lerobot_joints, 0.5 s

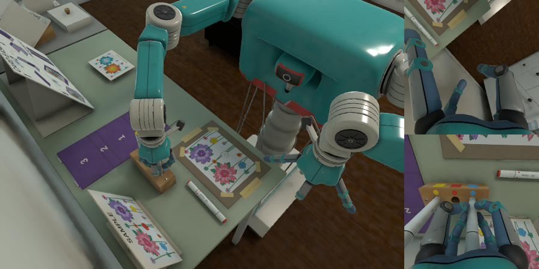R joints 97 27 -84 57 99 -83 5, 581 -85 93, 1 0 -100, 71 71 1, 16, tips 0 -14 122, 15 0 123, 0 16 123, -14 0 123. L joints 91 67 -60 111 -74 101 -105, 421 238 225, -1 1 -100, -99 -15 1, 32, tips 0 23 123, 96 0 109, 0 -23 123, -94 0 110. Torso joints 329. Base. Camera 766 254 740, -43 -41 -80, -72 70 3
{"right_j1.pos": 96.7, "right_j2.pos": 26.5, "right_j3.pos": -84.2, "right_j4.pos": 57.5, "right_j5.pos": 99.4, "right_j6.pos": -83.0, "right_j7.pos": 4.6, "right_grip.pos": 13, "right_thumb_x.pos": 0.0, "right_thumb_y.pos": -13.7, "right_thumb_z.pos": 122.1, "right_index_x.pos": 15.5, "right_index_y.pos": 0.0, "right_index_z.pos": 122.6, "right_middle_x.pos": 0.0, "right_middle_y.pos": 16.1, "right_middle_z.pos": 123.4, "right_ring_x.pos": -13.9, "right_ring_y.pos": 0.0, "right_ring_z.pos": 123.4, "left_j1.pos": 90.6, "left_j2.pos": 66.8, "left_j3.pos": -59.7, "left_j4.pos": 111.1, "left_j5.pos": -74.0, "left_j6.pos": 101.5, "left_j7.pos": -105.0, "left_grip.pos": 25, "left_thumb_x.pos": 0.0, "left_thumb_y.pos": 22.8, "left_thumb_z.pos": 123.4, "left_index_x.pos": 95.6, "left_index_y.pos": 0.0, "left_index_z.pos": 109.1, "left_middle_x.pos": 0.0, "left_middle_y.pos": -22.6, "left_middle_z.pos": 123.1, "left_ring_x.pos": -94.1, "left_ring_y.pos": 0.0, "left_ring_z.pos": 110.4, "t1.pos": 329.1, "forward.pos": 0.0, "left.pos": 0.0, "turn_left.pos": 0.0}

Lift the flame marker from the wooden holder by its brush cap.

{"right_j1.pos": 101.2, "right_j2.pos": 27.9, "right_j3.pos": -81.2, "right_j4.pos": 56.9, "right_j5.pos": 101.2, "right_j6.pos": -88.7, "right_j7.pos": 4.2, "right_grip.pos": 34, "right_thumb_x.pos": 0.0, "right_thumb_y.pos": -27.7, "right_thumb_z.pos": 123.1, "right_index_x.pos": 28.5, "right_index_y.pos": 0.0, "right_index_z.pos": 123.3, "right_middle_x.pos": 0.0, "right_middle_y.pos": 29.1, "right_middle_z.pos": 123.4, "right_ring_x.pos": -29.0, "right_ring_y.pos": 0.0, "right_ring_z.pos": 123.4, "left_j1.pos": 92.4, "left_j2.pos": 44.2, "left_j3.pos": -67.8, "left_j4.pos": 96.1, "left_j5.pos": -84.0, "left_j6.pos": 97.7, "left_j7.pos": -105.2, "left_grip.pos": 25, "left_thumb_x.pos": 0.0, "left_thumb_y.pos": 22.7, "left_thumb_z.pos": 123.4, "left_index_x.pos": 96.6, "left_index_y.pos": 0.0, "left_index_z.pos": 108.1, "left_middle_x.pos": 0.0, "left_middle_y.pos": -22.6, "left_middle_z.pos": 123.1, "left_ring_x.pos": -97.1, "left_ring_y.pos": 0.0, "left_ring_z.pos": 107.5, "t1.pos": 327.9, "forward.pos": 0.0, "left.pos": 0.0, "turn_left.pos": 0.0}
